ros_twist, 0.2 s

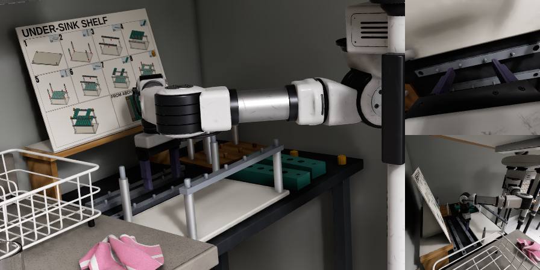R 780 50 913, 0 0 -100, -1 100 0, 86. Base. Camera -320 1098 1406, 65 -72 -25, -75 -65 -9

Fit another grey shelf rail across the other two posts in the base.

twist: {linear: {x: -0.001, y: 0.001, z: -0.081}, angular: {x: 0.03, y: -0.03, z: 0.04}}
gripper: {position: 0.086}
cmd_vel: {linear: {x: 0.000, y: 0.000}, angular: {z: 0.00}}
